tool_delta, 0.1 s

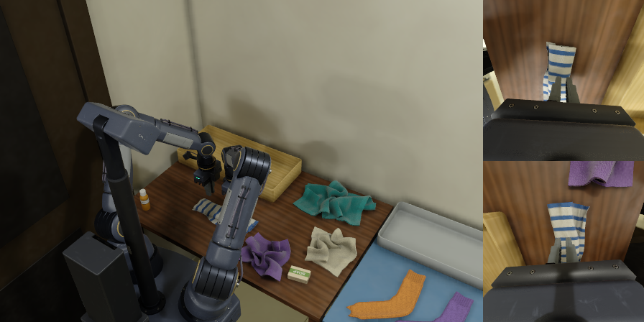R -81 1282 1350, 0 100 0, -57 0 -82, 9. L -185 1281 1421, 0 100 -1, 57 0 82, 9. Base. Camera 1376, -3 63 78, 100 5 0

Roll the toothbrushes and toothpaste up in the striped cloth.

R500500500500500500497 L501500501500500500497 B500500500
